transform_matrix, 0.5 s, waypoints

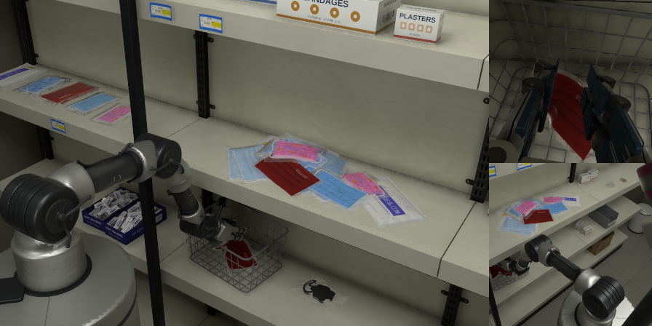R 545 -482 128, 59 -55 -59, -76 -62 -18, 34. Camera -992 -227 1270, 85 -16 -49, -18 -98 0
matrix: 0.266 -0.761 0.592 0.545 -0.551 -0.624 -0.554 -0.482 0.791 -0.179 -0.585 0.128; gripper: 0.034

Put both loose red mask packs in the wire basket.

matrix: 0.287 -0.817 0.501 0.404 -0.631 -0.554 -0.543 -0.406 0.721 -0.160 -0.674 0.251; gripper: 0.046
